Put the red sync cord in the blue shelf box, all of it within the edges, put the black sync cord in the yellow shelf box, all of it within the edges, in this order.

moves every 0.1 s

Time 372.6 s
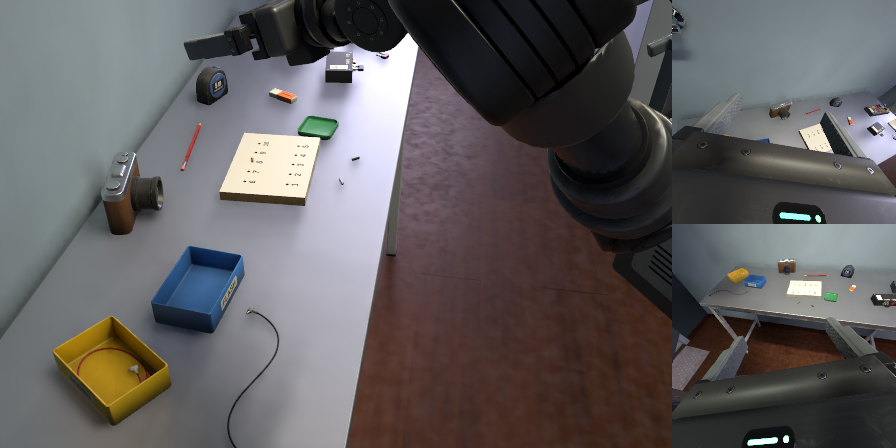C539 R613608506410542489482487597110e723611534 L471581437424537553557500582110e525537341

L500500500500500500460
L498504498500498498460e496502502
L494512494500495496460e490505505
L489522490500491492460e487503509
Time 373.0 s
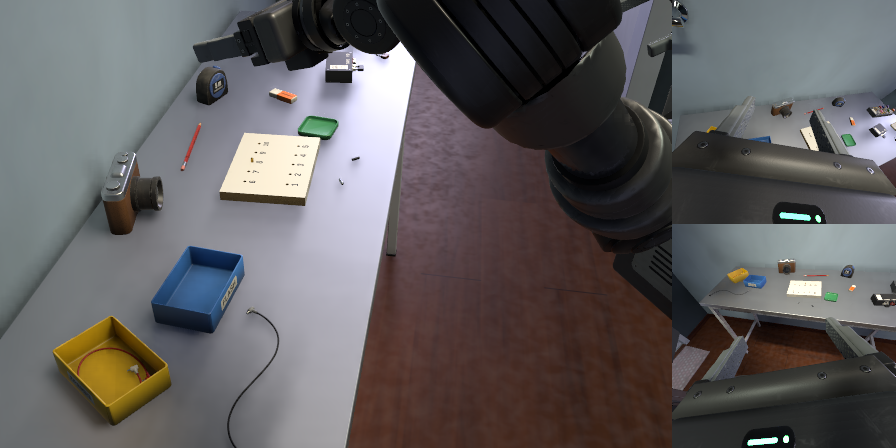C539 R613608506410542489482487597110e723611534 L470584436423540550554498584070e524537342

L485530485500487489460e486501514
L483535483500485487460e482504516
L482538482500484487467e481505516
L482538481500484487500
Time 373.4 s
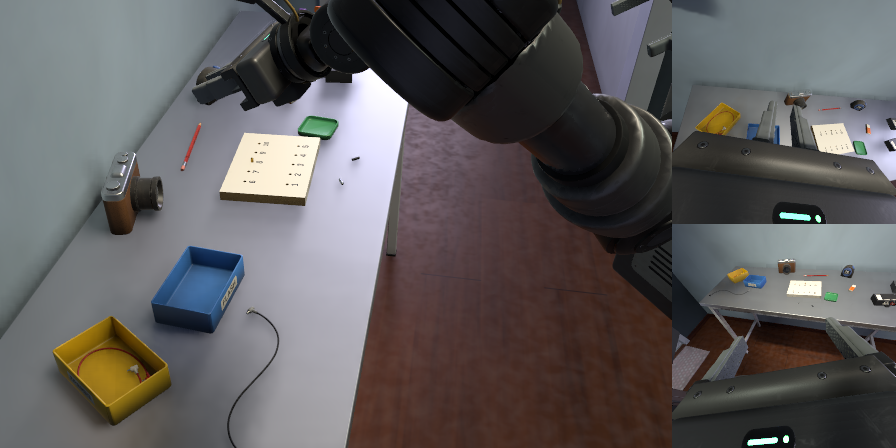C539 R613608506410542489482487597110e723611534 L463598429423553535536490593016e517539347

L482539480500483486500
L483538481500483486500
L483538481500484486500
L484538481499484486500
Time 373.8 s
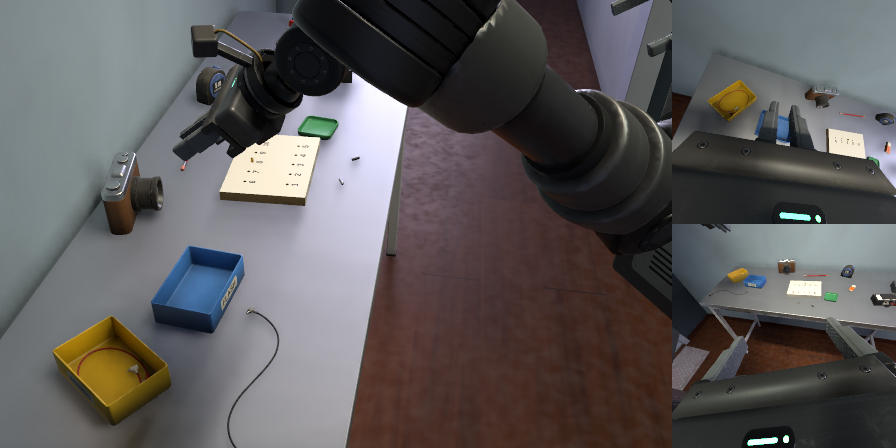C539 R613608506410542489482487597110e723611534 L457612422428566519513486598016e512541353

L484538481500484486500
L484538481500484486500
L484538482500484486500
L484537482499484486500
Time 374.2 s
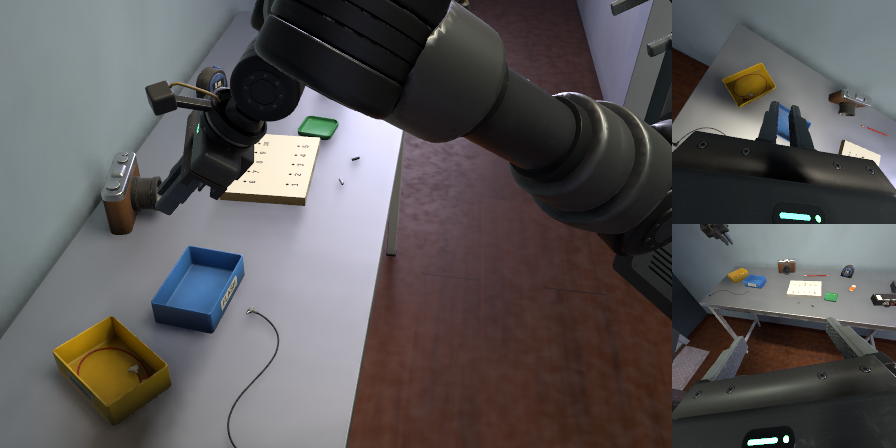C539 R613608506410542489482487597110e723611534 L450627415439579505489486598016e505546357

L485537482500483487500e484513515
L485538482500483487500e485512515
L486537482500484487500
L486536483500485486500
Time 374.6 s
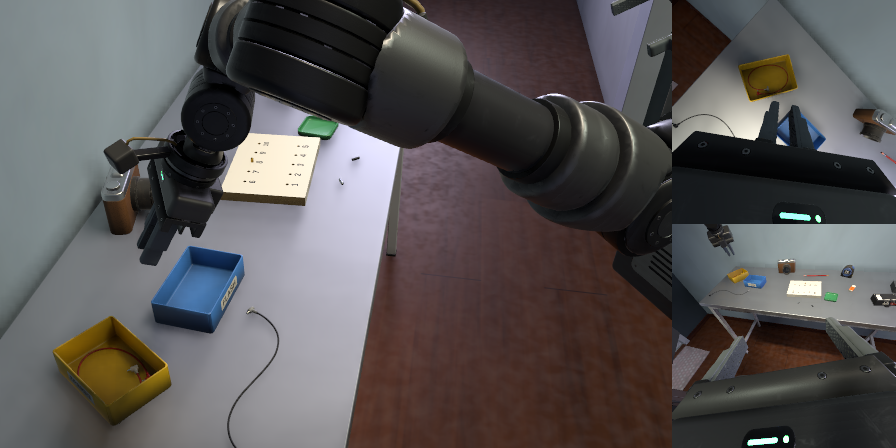C539 R613608506410542489482487597110e723611534 L445641408455589493465490593016e498551363

L487535484500484486500
L488533485500484486500
L490531488500484487500
L491532489500488490500
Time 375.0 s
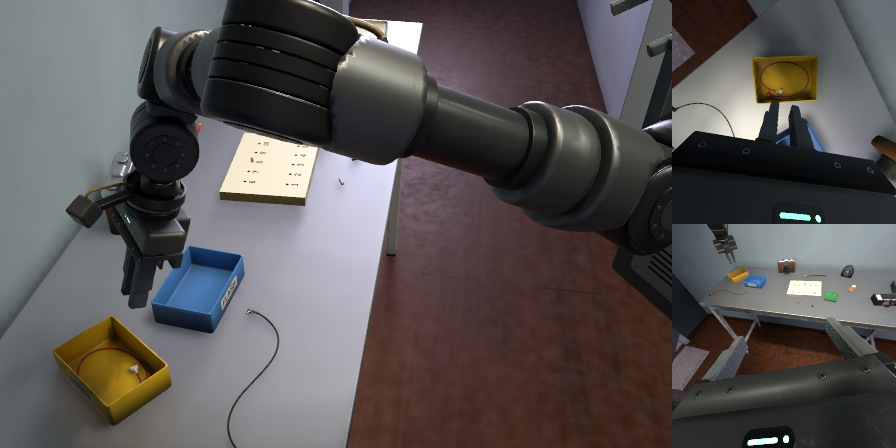C539 R613608506410542489482487597110e723611534 L440654403474595485445498584016e492560369

L491537490
L492537493500498499500
L495532495
L498520498
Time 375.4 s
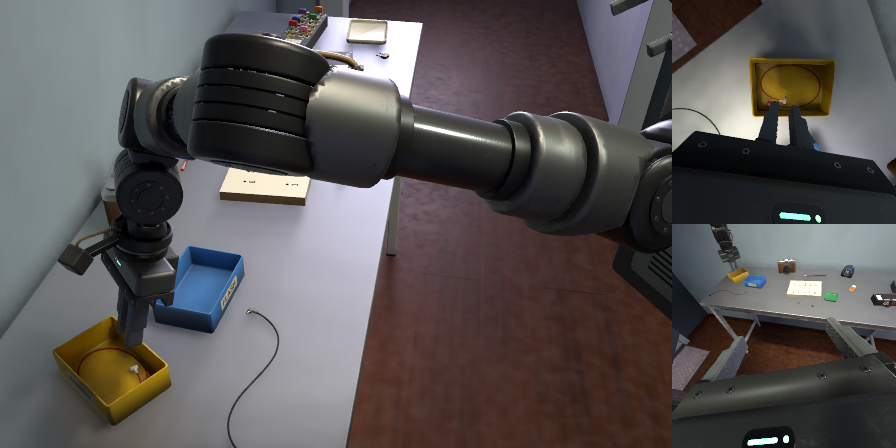C539 R612608506410542489482487597110e723611534 L437668400477596484442500582016e487569371

L499509500
hold
hold
hold
L496510499500501500500
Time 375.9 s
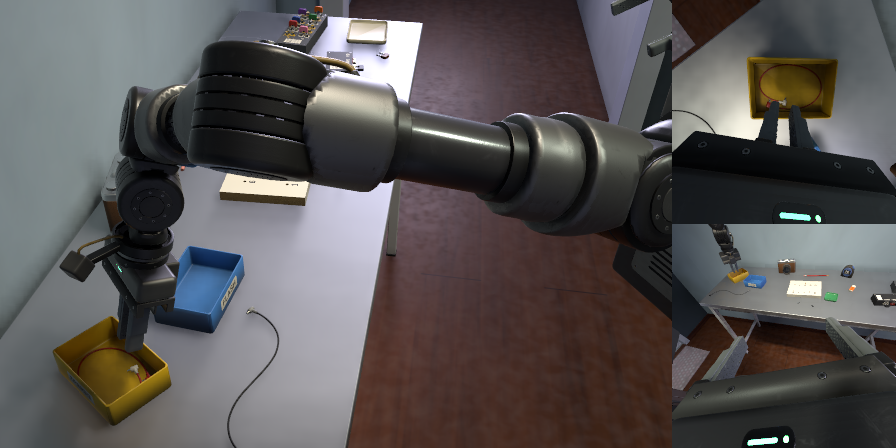C539 R613608506410542489482487597110e723611534 L437669400477596484443500582016e487570371

L493520497500502500500
L490528496500502499500
L490527496500502500500
L493522498
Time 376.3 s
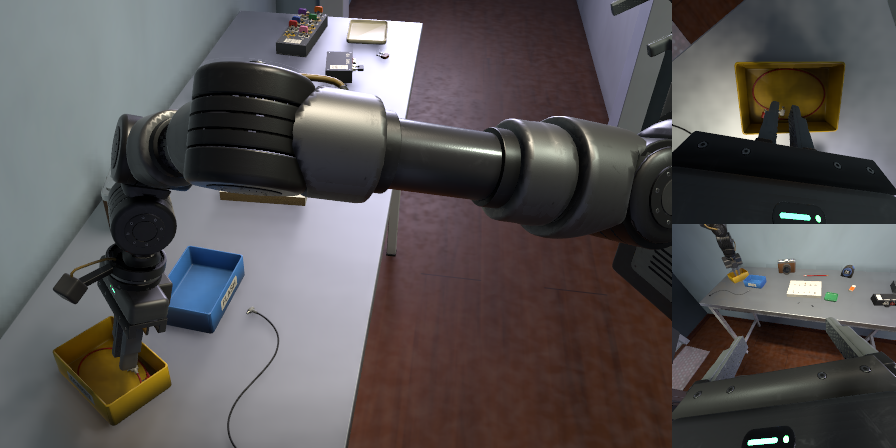C539 R613608506410542489482487597110e723611534 L434678399477596484444500583016e485576373

L498514500
L501508501
L501506501
hold
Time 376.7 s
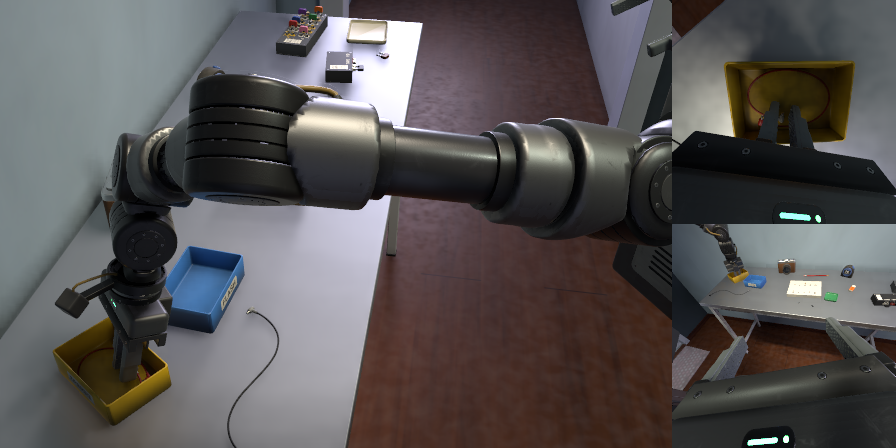C539 R613608506410542489482487597110e723611534 L433682399477596485445500583016e484579374

hold
hold
L500501500500500500484
hold
hold
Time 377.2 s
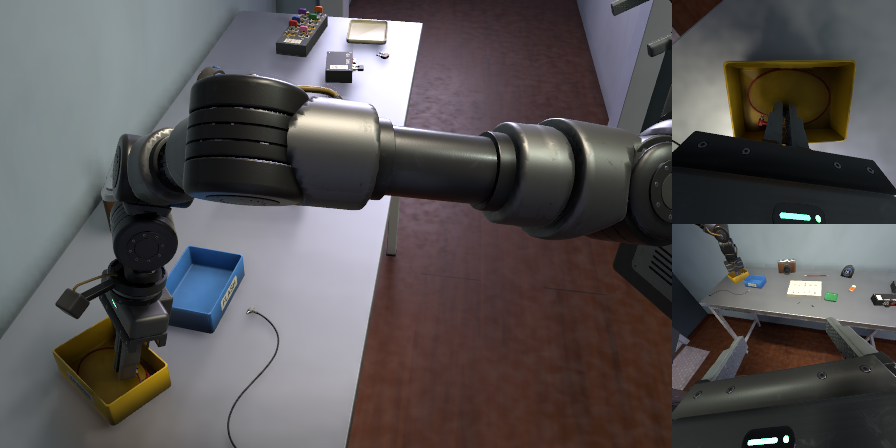C539 R613608506410542489482487597110e723611534 L433682399477596485445500583006e484579374

hold
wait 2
L500495500
L500484500
L500471500
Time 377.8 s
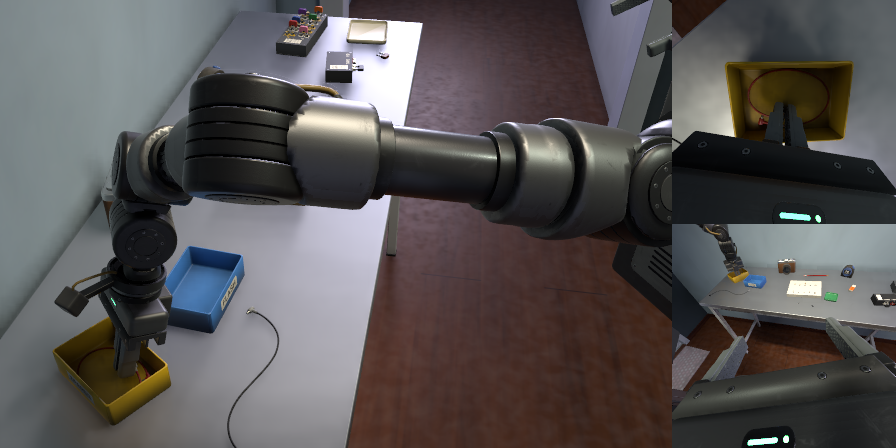C539 R612608506410542489482487597110e723611534 L433680399477596485445500584005e484578373

L501464500
L501461500
L501460500500500501500
L500456499500500503500
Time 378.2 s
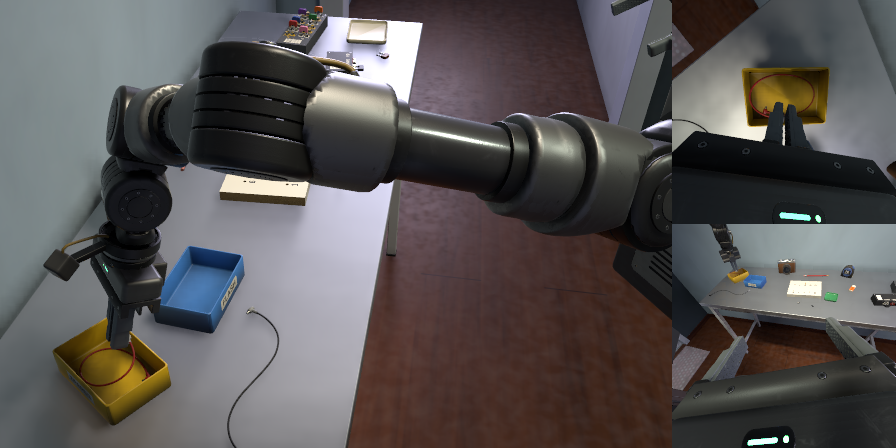C539 R613608506410542489482487597110e723611534 L434666399476596485445499584005e487570371

L500448500500500505500
L500441500500500506500
L500437500500500507500
L500436499499500507500
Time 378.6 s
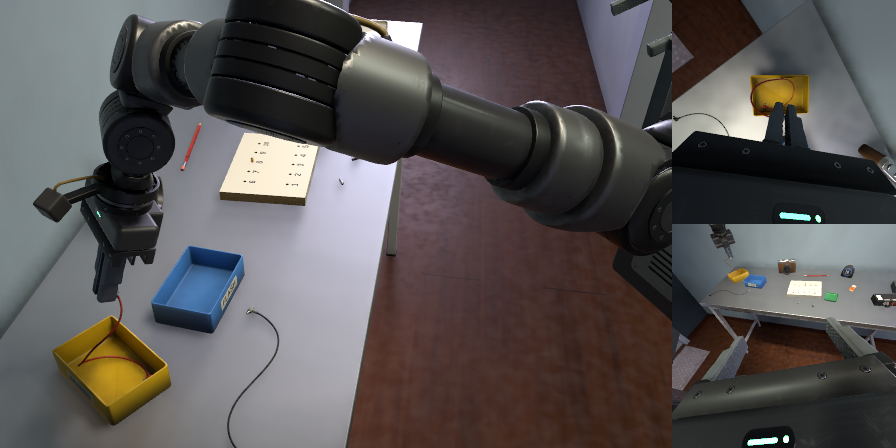C539 R613608506410542489482487597110e723611534 L433644399469594486446495584005e494557367

L500437499499500507500
L500438500499500507500
L499437500500500508500e525466500
L500437500500500508500
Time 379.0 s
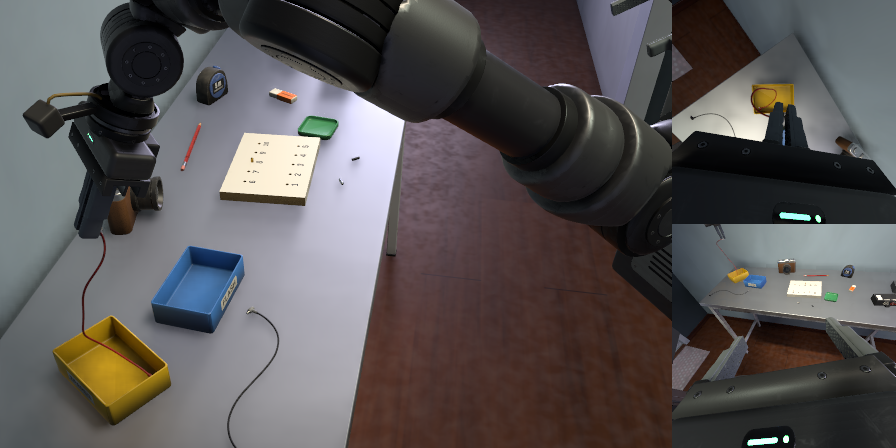C539 R613608506410542489482487597110e723611534 L433620399459590485446490584005e503544366

L500437500500500508500
L502444505500501507500
L505456512501502506500
L508473520502502505500
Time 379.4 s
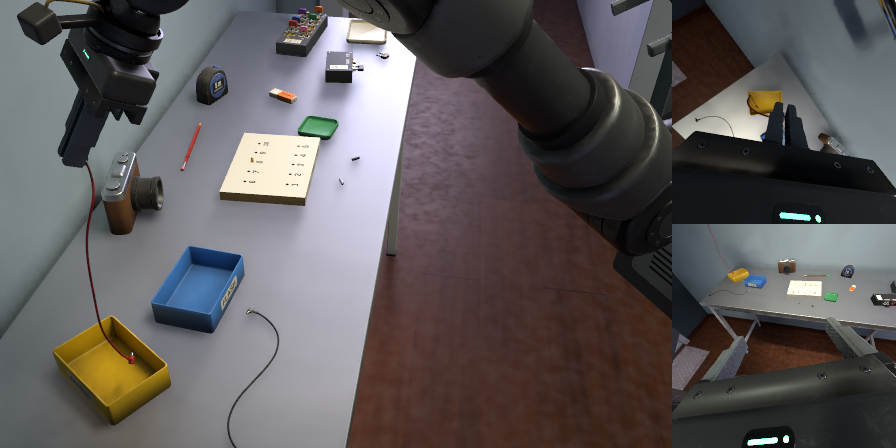C539 R613608506410542489482487597110e723611534 L434599401451586486449484584005e511534368

L510488525503502504500
L511498529503502503500
L512502532503503502500
L515502538503503501500
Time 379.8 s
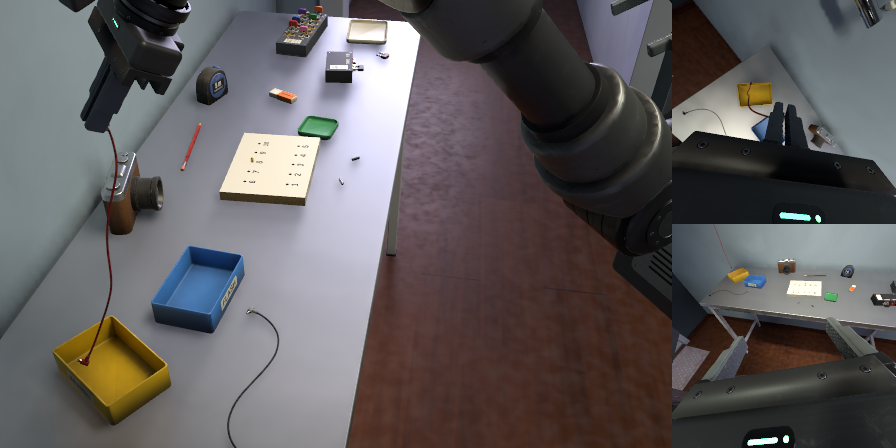C539 R613608506410542489482487597110e723611534 L438596411446584490452479585005e513532370

L518502544503503501500
L520502549503502502500
L521503551503502502500
L520502550503503502500
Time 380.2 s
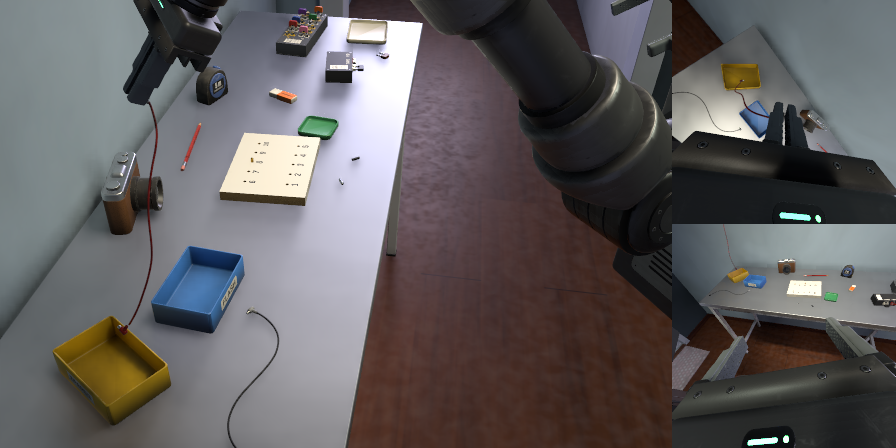C539 R613608506410542489482487597110e723611534 L446597429444583495455475586005e513529380

L519501547e496501527
L516501539502502501500
L513501532
L510500526
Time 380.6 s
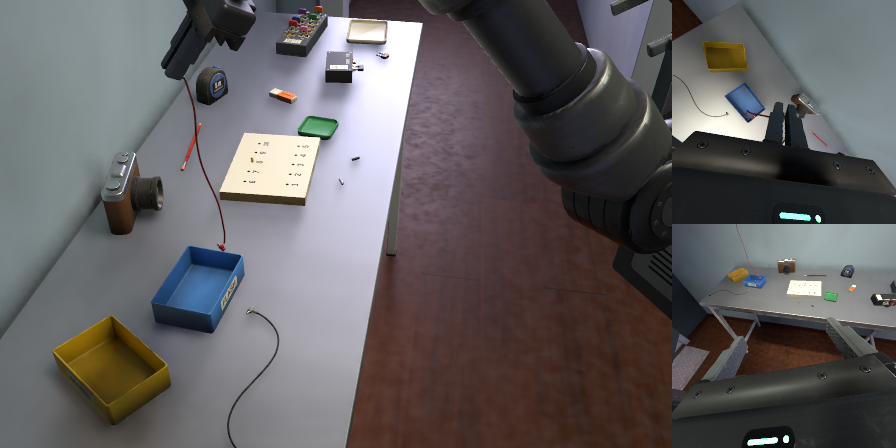C539 R613608506410542489482487597110e723611534 L452597445443582498458472586005e513529390

L510499523
L508499519
L506500514
L503500508
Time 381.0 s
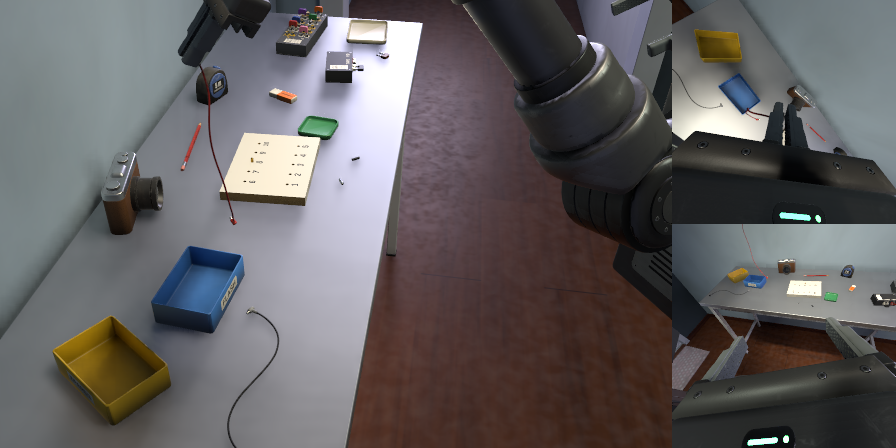C539 R613608506410542489482487597110e723611534 L455597453443582499458472586005e515528397

hold
hold
hold
hold
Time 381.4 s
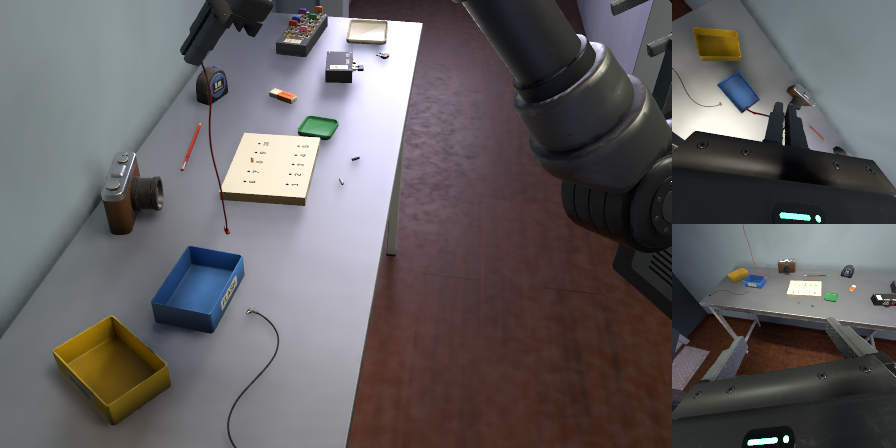C539 R613608506410542489482487597110e723611534 L456597454443582499458472586005e515528398

hold
hold
hold
hold
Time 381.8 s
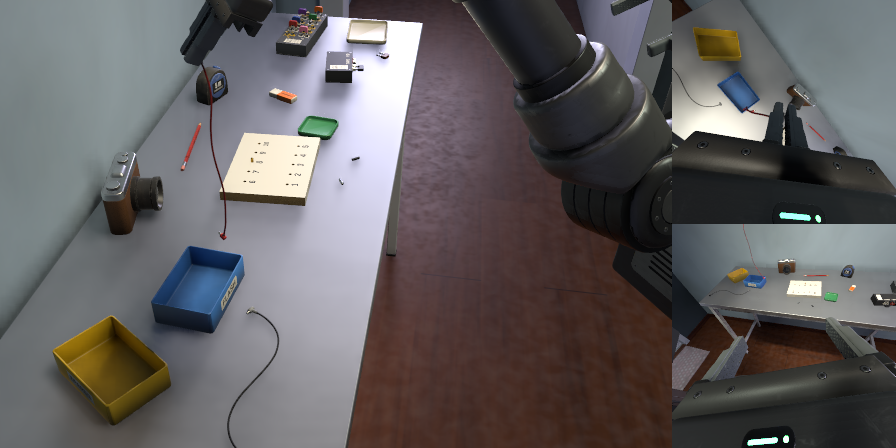C539 R613608506410542489482487597110e723611534 L456597454443582499458472586005e515528398

hold
hold
hold
hold
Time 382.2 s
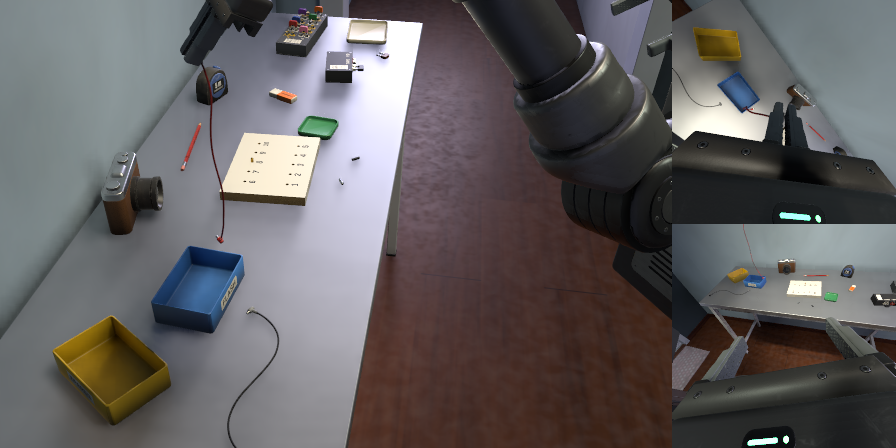C539 R613608506410542489482487597110e723611534 L456597454443582499458472586005e515528398

hold
hold
hold
hold
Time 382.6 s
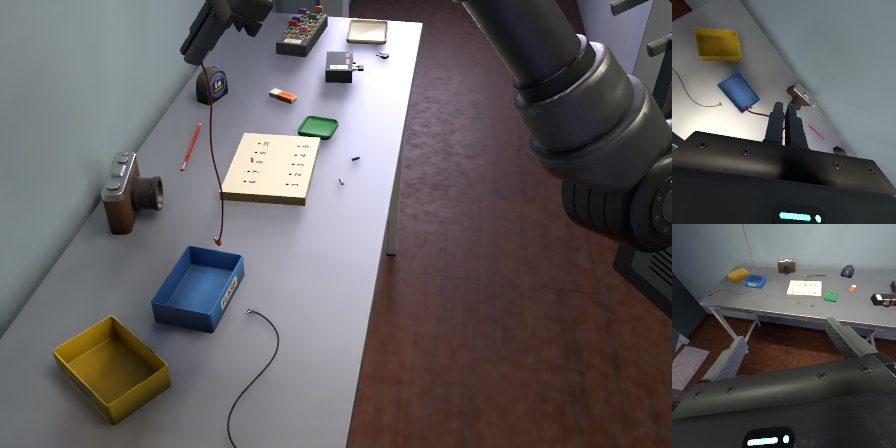C539 R613608506410542489482487597110e723611534 L456597454443582499458472586005e515528398

hold
hold
hold
hold
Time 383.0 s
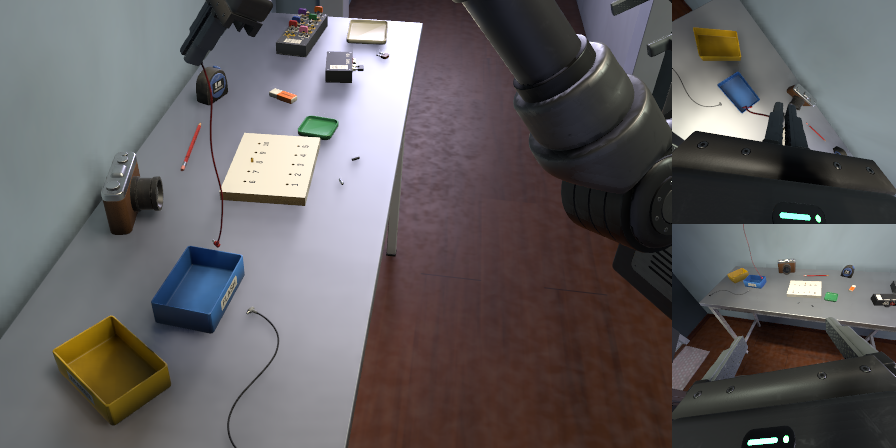C539 R613608506410542489482487597110e723611534 L456597454443582499458472586005e515528398

hold
hold
hold
hold
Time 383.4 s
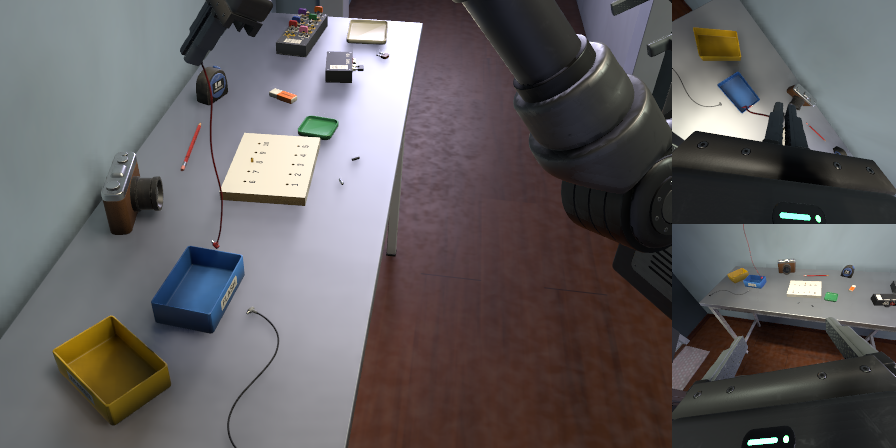C539 R613608506410542489482487597110e723611534 L456597454443582499458472586005e515528398

hold
hold
hold
hold
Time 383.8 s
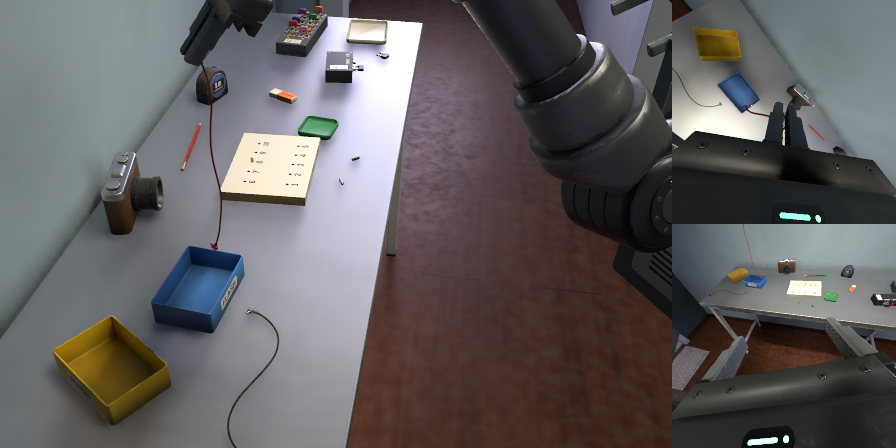C539 R613608506410542489482487597110e723611534 L456597454443582499458472586005e515528398

hold
hold
hold
hold
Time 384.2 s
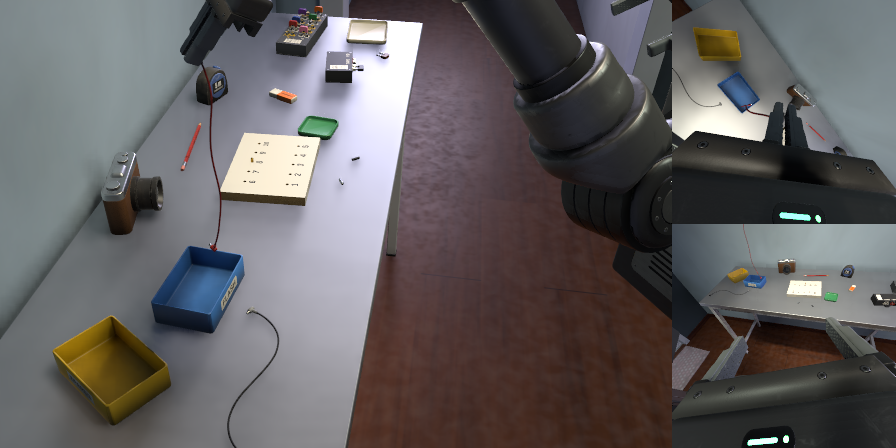C539 R613608506410542489482487597110e723611534 L456597454443582499458472586005e515528398

hold
hold
hold
hold
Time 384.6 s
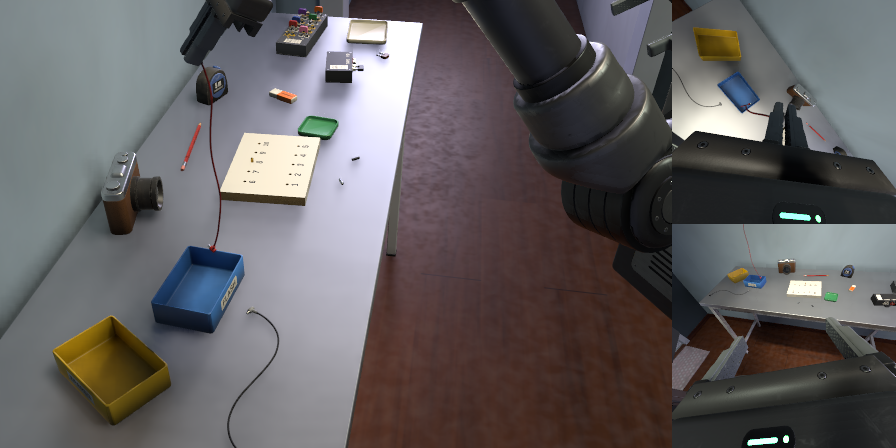C539 R613608506410542489482487597110e723611534 L456597454443582499458472586005e515528398

hold
hold
hold
hold
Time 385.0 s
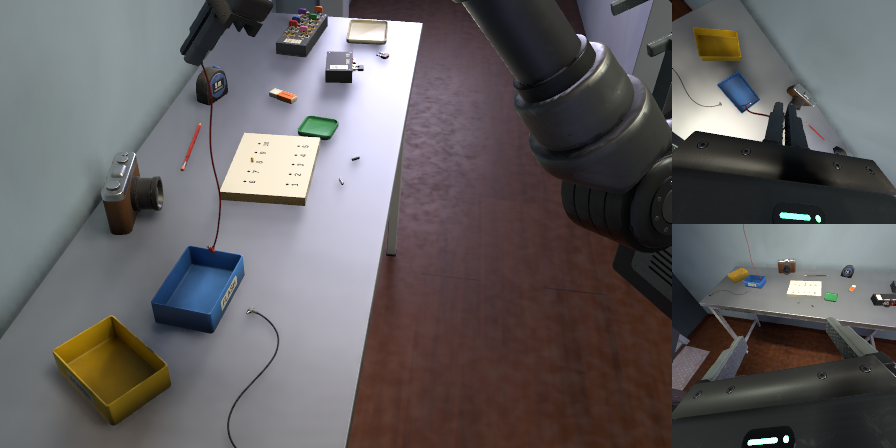C539 R613608506410542489482487597110e723611534 L456597454443582499458472586005e515528398

L497512499499500496500
L493525499498501493500
L488540497497501490500
L482545496497501490500
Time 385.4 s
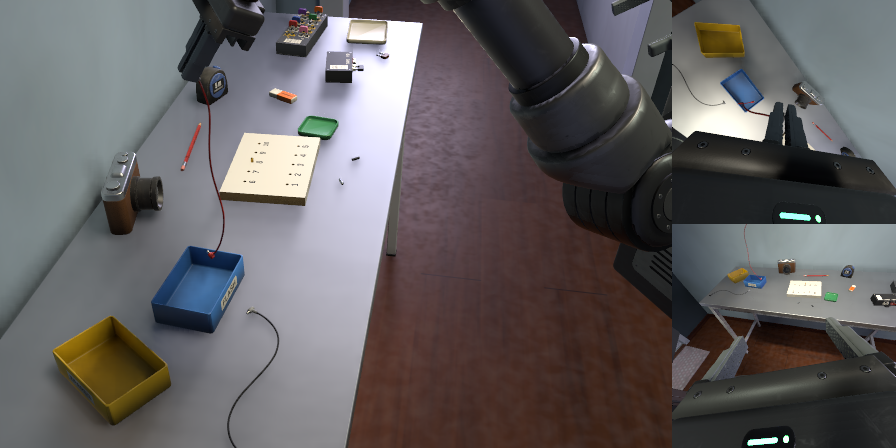C539 R613608506410542489482487597110e723611534 L453605453449586497456477587005e511532400

L471539491496500496500e475526507
L460528487495500503500e476527505
L453522484495499509500
L452520483494499510500
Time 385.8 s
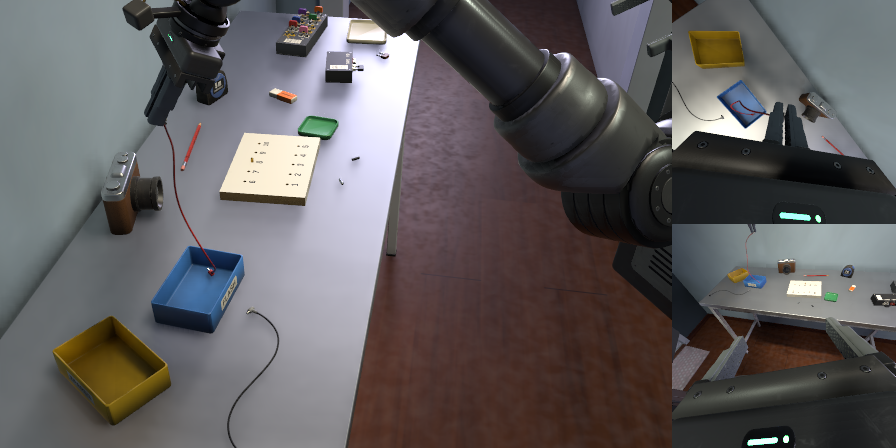C539 R613608506410542489482487597110e723611534 L440618449450586492456483588005e502541402

L452520482494499511500
L457521483494499510500
L483526487497496503500
L515531492501494494500
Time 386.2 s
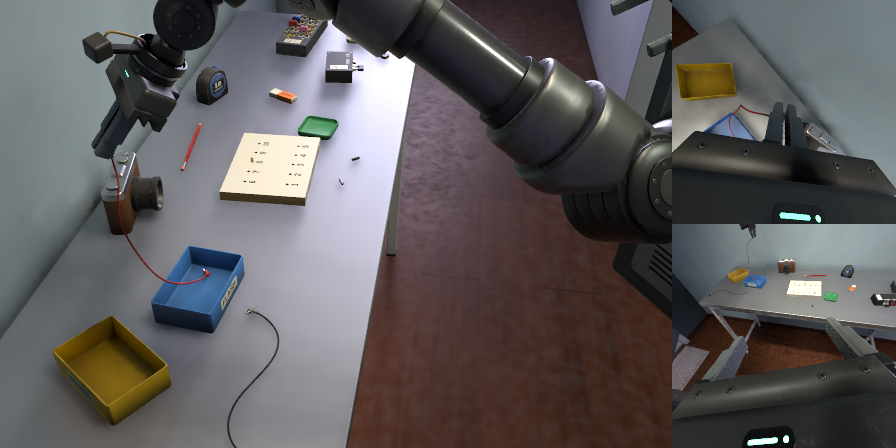C539 R613608506410542489482487597110e723611534 L425627443442580484455484588005e497549406

L538534495503493489500
L545535495504493487500
L546535496503492486500
L545536497504492486500
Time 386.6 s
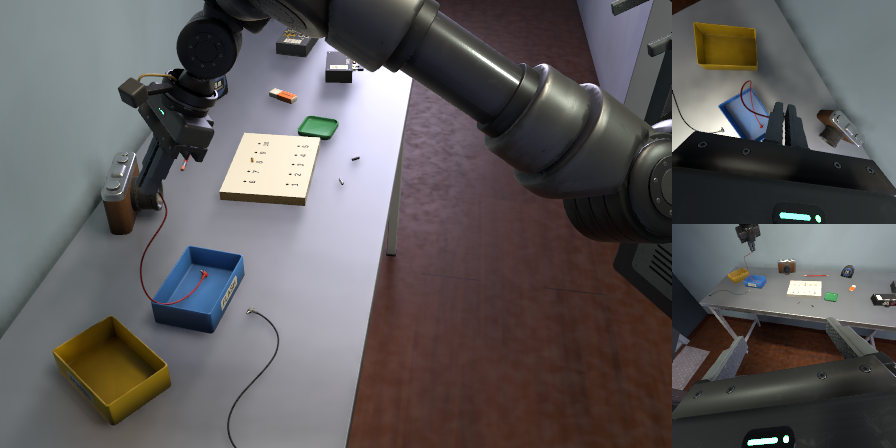C539 R613608506410542489482487597110e723611534 L440640441456588483445488583005e494552403

L545535497503492486500
L545536497504492486500e493511494
L538537499503490488500
L527540503503487490500
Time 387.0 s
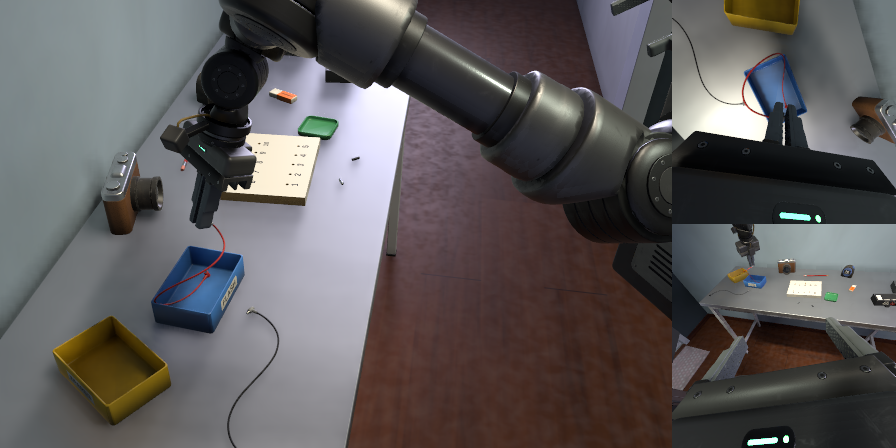C539 R613608506410542489482487597110e723611534 L457654440473595483435495575005e492556402

L507537510504483495500
L491531514505481498500
L480520515506480501500
L477511515507481502500
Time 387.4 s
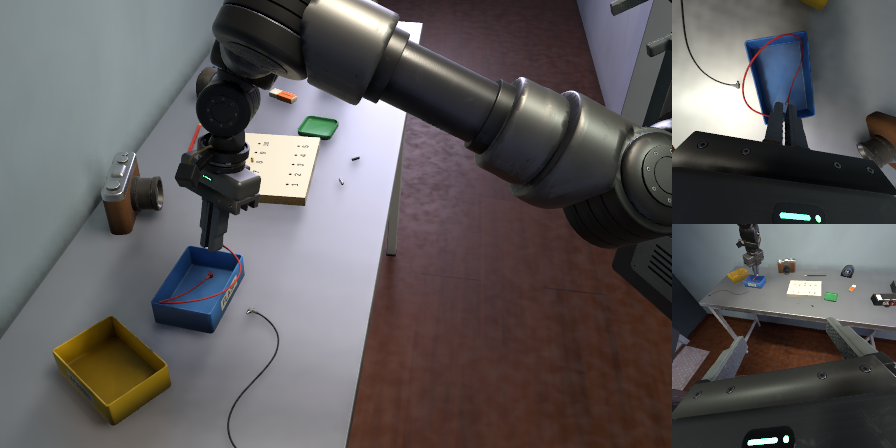C539 R612608506410542489482487597110e723611534 L456666444482597483418495557005e489565408

L474505515508480503500
L474504515508480503500
L473504514508480503500
L474505514508481503500
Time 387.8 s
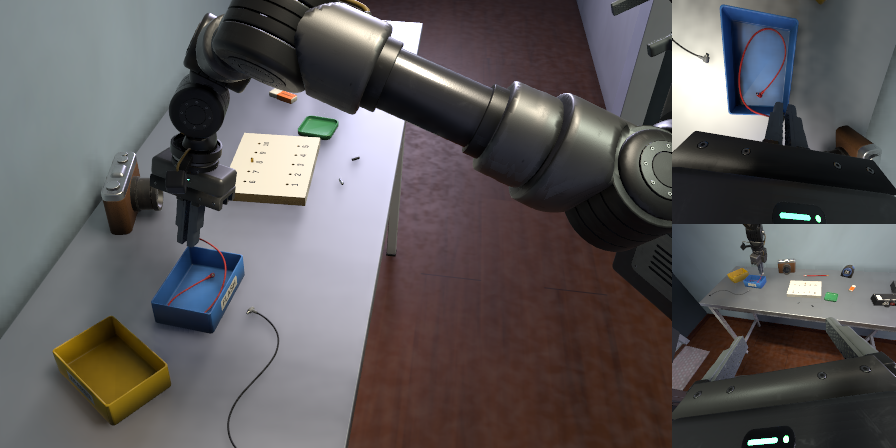C539 R613608506410542489482487597110e723611534 L446668450483598488406487533005e487570412

L476505512508480503500
L482504509508480503500
L493502499505479501500
L506502488502479498500
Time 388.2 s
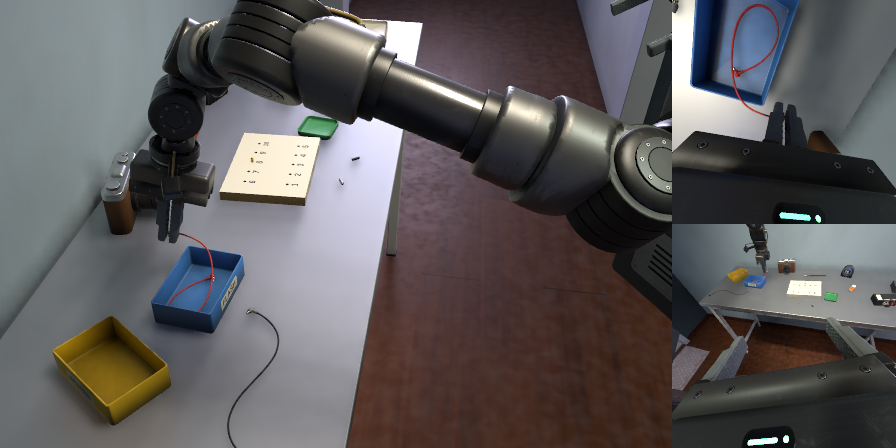C539 R613608506410542489482487597110e723611534 L439670453482598493402482505005e486575414

L515501480500479496500
L519501478500480495500
L521501477500479495500
L521502477500479495500
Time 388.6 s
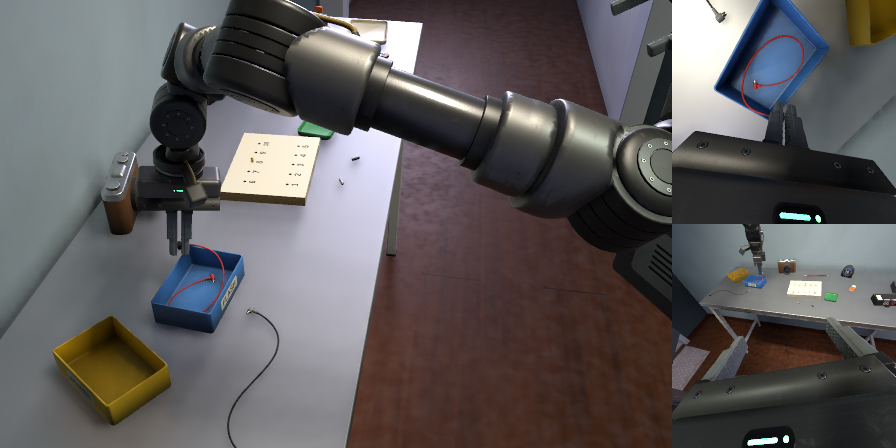C539 R613608506410542489482487597110e723611534 L445670445490599490403488478005e485575407

L520502478500479495500
L518503480500479495500
L513509486500479495500e498504491
L507515494500479496500e499504503
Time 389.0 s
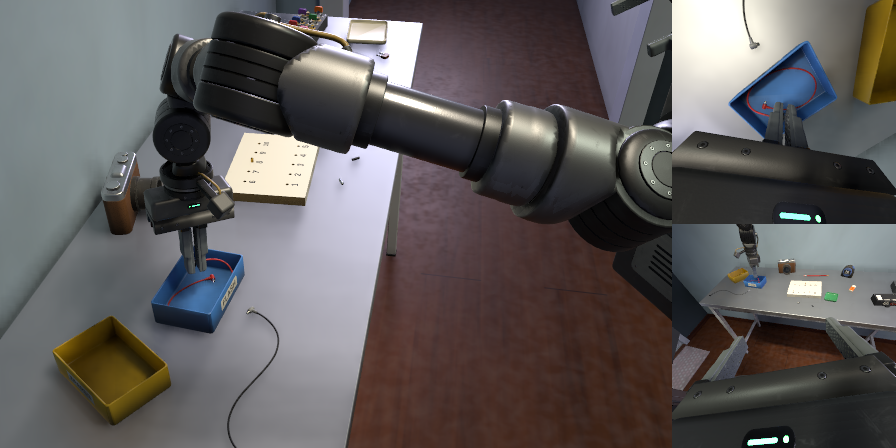C539 R613608506410542489482487597110e723611534 L452672438499599488413494452005e483576399

L501519500499479497500
L498520503499481498500
L498517502500485499500
L498511501500489499500
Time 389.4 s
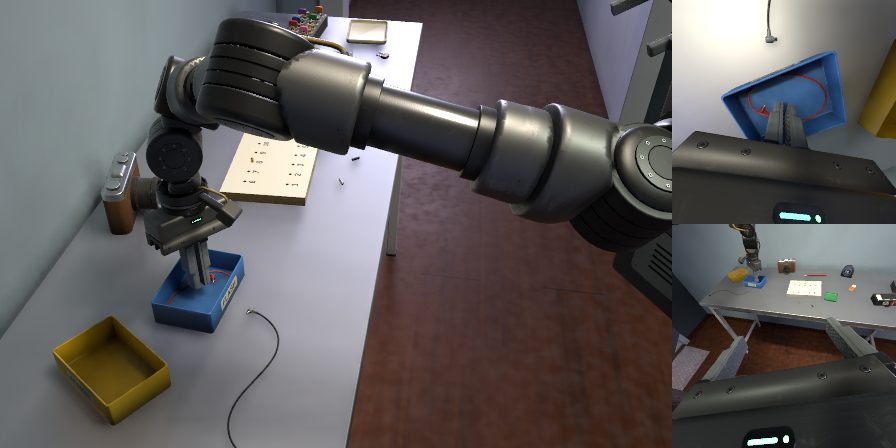C539 R613608506410542489482487597110e723611534 L452679438506599488427496431005e483580404

L499505500
hold
hold
hold
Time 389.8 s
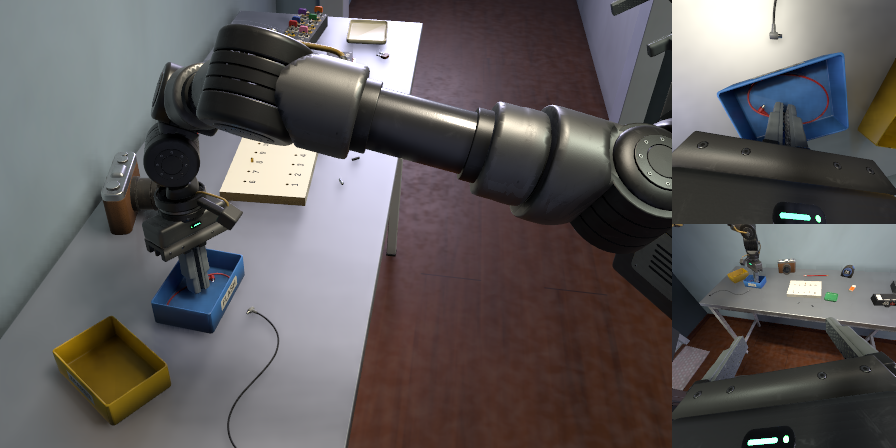C539 R613608506410542489482487597110e723611534 L452681438507599488431496428005e483582404

hold
L500500500500499500526
hold
hold
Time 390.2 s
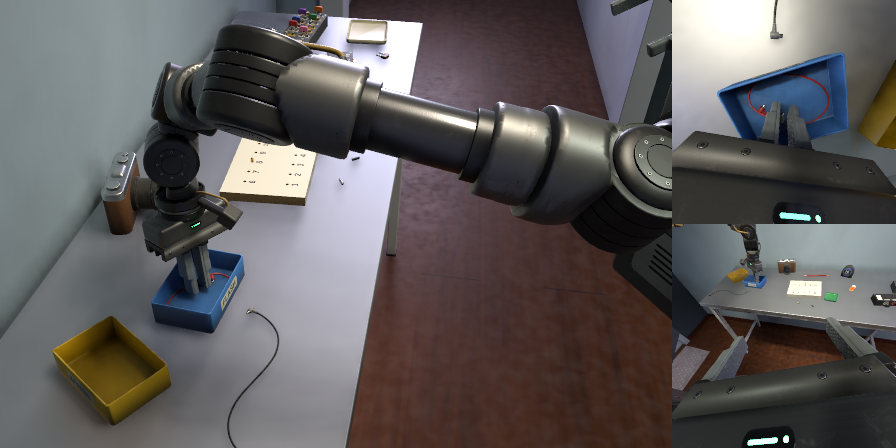C539 R613608506410542489482487597110e723611534 L452681438507599488432496427019e483582404

hold
hold
hold
hold
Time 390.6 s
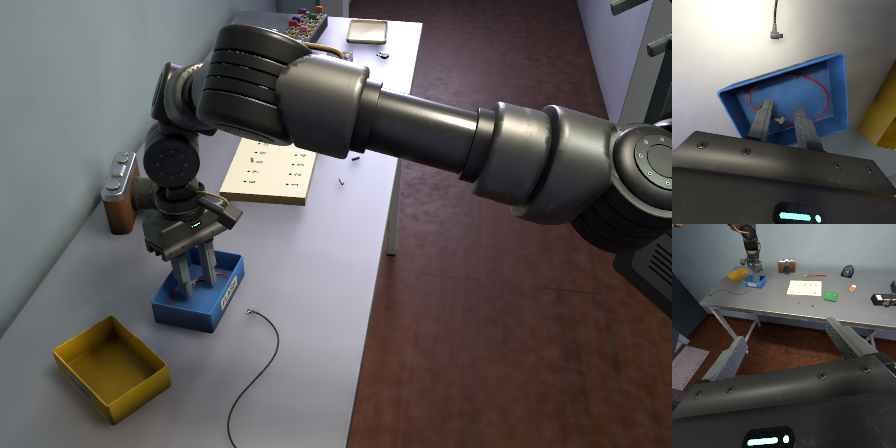C539 R613608506410542489482487597110e723611534 L452681438507599488432496427031e483582405

hold
L500493501
L499482502
L500473502500502500500
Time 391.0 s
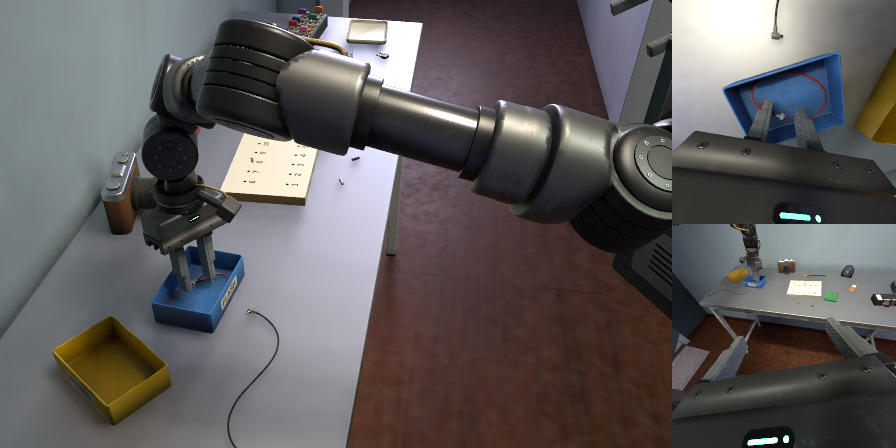C539 R612608506410542489482487597110e723611534 L451677439507599488432496427031e483580404

L503471500500504500500
L505477498499509501500e506478499
L504487497498514502500
L503494497496518502500
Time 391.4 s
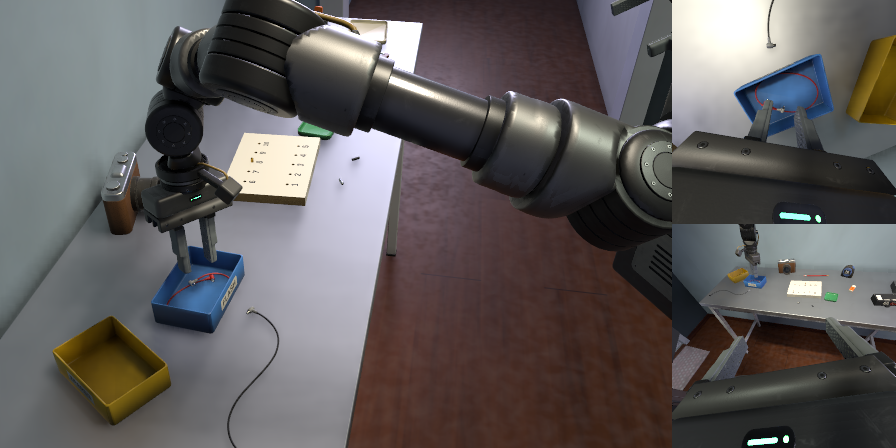C539 R613608506410542489482487597110e723611534 L453669438503599486422494437031e485573404

L503497497496520502500
L504497497496521502500
L505497496497521502500
L505497495497521502500
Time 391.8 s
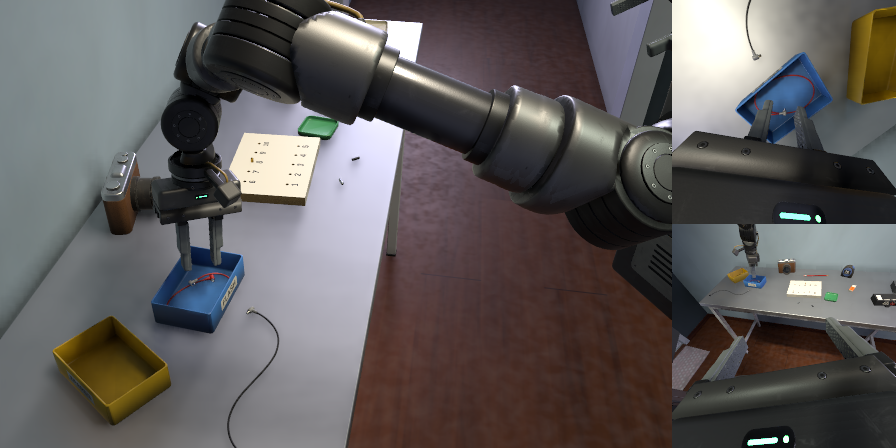C539 R613608506410542489482487597110e723611534 L454668437496598481408489461031e486569404

L506498495497521502500
L506499495497520502500
L506499496496520502500
L505498496496520502500
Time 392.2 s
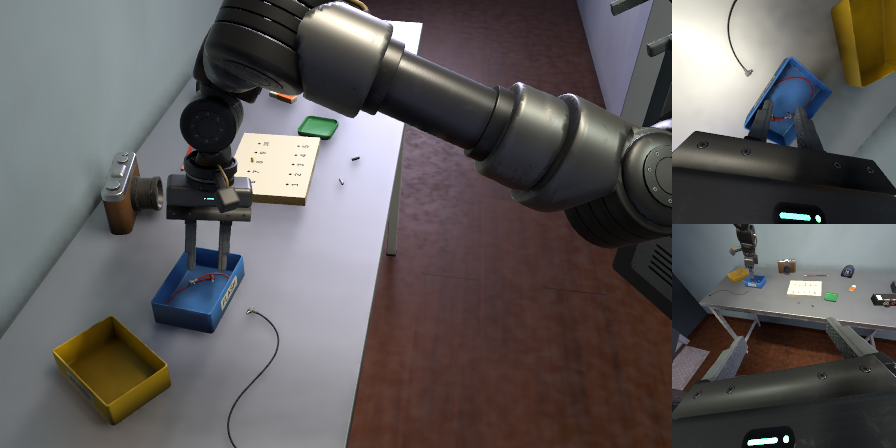C539 R613608506410542489482487597110e723611534 L456668435488597479402485488031e487566403

L505498496496521502500
L506498496497521502500
L506498496497521502500
L506499495497521502500
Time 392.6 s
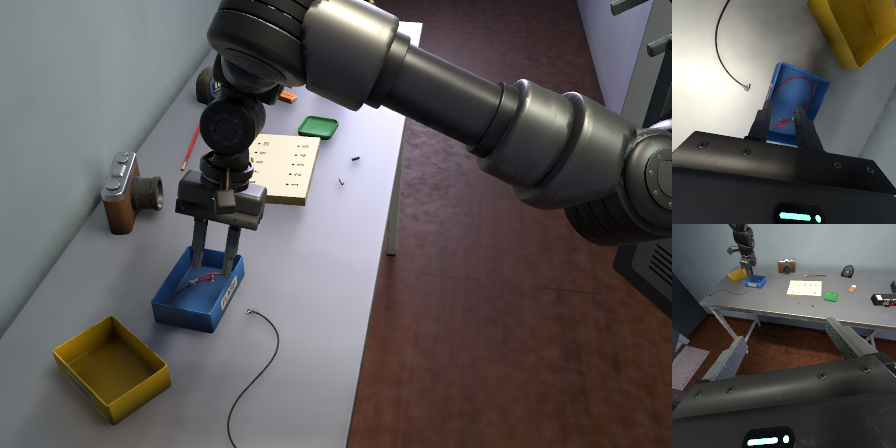C539 R613608506410542489482487597110e723611534 L459667433479596479403483517031e488563402

L505499496497521502500
L506499496497520502500
L506498497497520502500
L506498497497520502500
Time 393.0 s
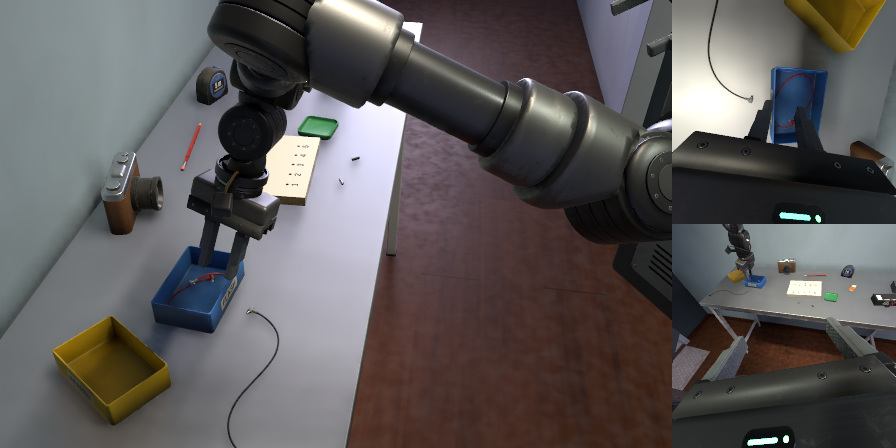C539 R613608506410542489482487597110e723611534 L461667432472594482412481543031e489561400

L506498497496521502500e499500490
L506499496496521502500e499500489
L506499497497521502500
L505498497497521502500
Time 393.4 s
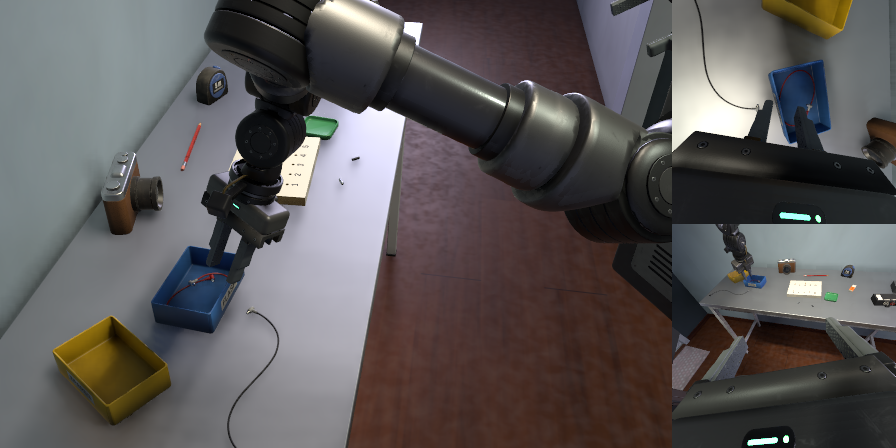C539 R613608506410542489482487597110e723611534 L463666431465593487428482566031e489560396

L506498497497520502500
L506499497497520502500
L506499497497521502500
L506499498497521502500
